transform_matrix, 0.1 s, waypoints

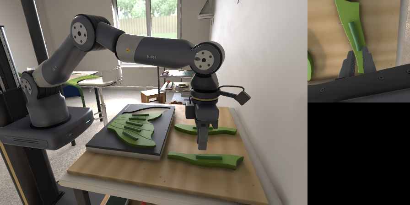R 699 -138 79, 0 0 -100, 13 -99 0, 18. Base. Camera 678 -548 348, -24 90 -35, 97 24 -4
matrix: 0.991 0.134 0.002 0.699 0.134 -0.991 0.000 -0.138 0.002 0.000 -1.000 0.079; gripper: 0.018
base: 0.000 0.000 0.000

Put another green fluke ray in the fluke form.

matrix: 0.991 0.134 0.002 0.719 0.134 -0.991 0.000 -0.136 0.002 0.000 -1.000 0.047
